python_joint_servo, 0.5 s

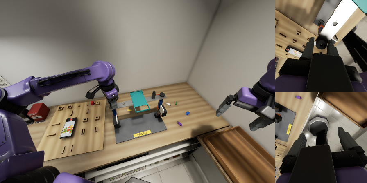R joints 157 63 47 115 80 120 -158, 407 -288 357, 0 0 -100, -34 -94 0, 94. L joints 115 62 77 117 -38 -114 52, 438 235 259, 0 0 -100, -64 -77 0, 40. Torso joints 823. Base. Camera 131 19 684, 71 17 -69, 23 -97 0
right.servo_j([2.735, 1.103, 0.825, 2.009, 1.400, 2.095, -2.756])
right.gripper.move(0.094)
left.servo_j([2.010, 1.082, 1.347, 2.041, -0.660, -1.991, 0.903])
left.gripper.move(0.040)
torso.move(0.823)
base.move(0.000, 0.000, 0.000)

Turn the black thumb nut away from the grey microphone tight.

right.servo_j([2.735, 1.104, 0.824, 2.010, 1.400, 2.094, -2.755])
left.servo_j([2.185, 1.052, 1.148, 2.042, -0.655, -1.884, 2.008])
